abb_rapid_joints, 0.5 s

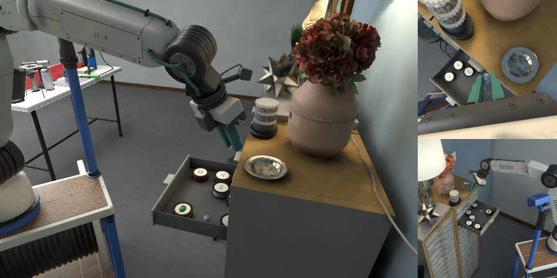R joints -47 17 87 19 56 -60, 647 501 220, 4 44 -90, 99 13 11, 16. Camera 1087 184 519, -76 44 -47, 49 87 2
MoveAbsJ [-47.0,16.8,87.0,18.9,56.4,-59.7], vmax, fine, tool0;
g_MoveTo 16.5;

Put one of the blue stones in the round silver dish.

MoveAbsJ [-43.0,23.6,78.8,29.9,52.2,-54.9], vmax, fine, tool0;
g_MoveTo 12.4;
